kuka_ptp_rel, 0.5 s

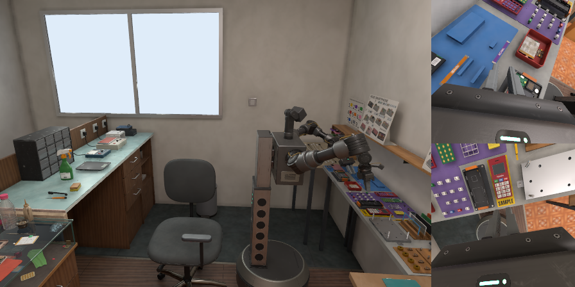R joints 136 43 -124 128 -67 10 -10, 476 -299 1014, 25 0 -97, 0 -100 -1, 13. L joints 102 50 -122 100 -18 18 -101, 596 203 909, 26 -72 -64, -94 -35 0, 20. Torso joints 662. Base. Camera -318 -1877 1754, -7 96 -29, 100 7 0

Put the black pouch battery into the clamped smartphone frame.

R: PTP_REL {A1 -0.06, A2 0.01, A3 -0.02, A4 0.01, A5 0.02, A6 -0.07, A7 -0.01}
L: PTP_REL {A1 1.08, A2 -8.20, A3 3.12, A4 -5.22, A5 -13.51, A6 -24.64, A7 32.23}
L: GRIP(78.1)
